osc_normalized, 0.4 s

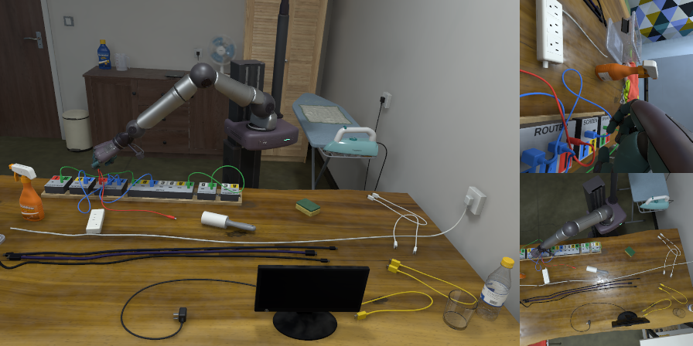R -82 -689 898, -60 -14 -79, 30 -95 -6, 11, tips 17 29 107, 18 66 108, 6 44 72, -10 41 65, -22 39 57. Base. Camera 1536 -928 1647, -76 48 -43, 51 86 7

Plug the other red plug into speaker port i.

[0.433, 0.298, 0.227, 0.393, -0.441, 0.062, 0.79, -0.003, 0.004, -0.007, -0.002, -0.007, 0.003, 0.000, 0.000, 0.000, 0.001, -0.002, 0.007, 0.001, 0.000, 0.009, 0.000, 0.000, 0.000]
